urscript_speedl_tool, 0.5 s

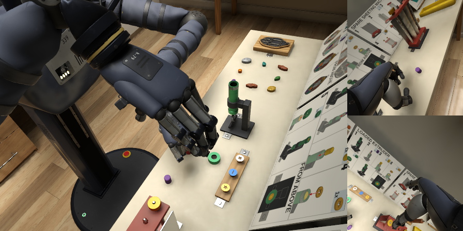R -44 295 263, 0 100 0, 89 0 -45, 96, tips 15 -12 123, 21 106 124, 4 106 125, -13 107 122, -28 104 102. L -88 614 442, 0 100 0, -39 0 92, 15, tips 17 -26 106, 17 -68 108, 6 -43 74, -10 -40 66, -21 -39 60. Camera 1489, -11 72 69, 99 15 0

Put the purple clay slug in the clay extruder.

speedl(in_tool([0.000, 0.000, 0.000, 0.00, 0.00, 0.00]), a=5) # right
rq_move(0) # right
set_thumb([0.000, 0.000, 0.000]) # right
set_index([0.000, 0.000, 0.000]) # right
set_middle([0.000, 0.000, 0.000]) # right
set_ring([0.000, 0.000, 0.000]) # right
set_little([0.000, 0.000, 0.000]) # right
speedl(in_tool([0.066, -0.069, 0.001, 0.00, 0.00, 0.00]), a=5) # left
rq_move(214) # left
set_thumb([0.000, 0.000, 0.000]) # left
set_index([0.000, 0.000, 0.000]) # left
set_middle([0.000, 0.000, 0.000]) # left
set_ring([0.000, 0.000, 0.000]) # left
set_little([0.000, 0.000, 0.000]) # left
